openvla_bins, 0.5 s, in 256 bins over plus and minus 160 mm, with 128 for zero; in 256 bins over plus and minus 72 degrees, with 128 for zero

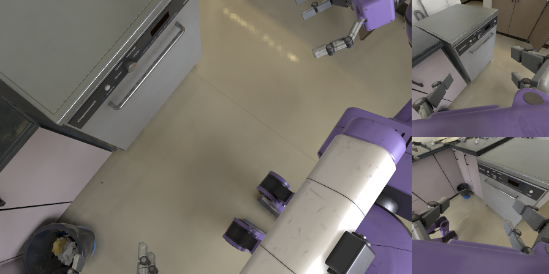R 221 -236 685, -84 31 44, -8 -88 46, 128. L -185 231 618, -5 -77 63, 99 -13 -8, 128. Camera 1626, -1 -16 -99

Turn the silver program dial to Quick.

104 122 128 115 121 125 175 128 128 128 128 128 128 255
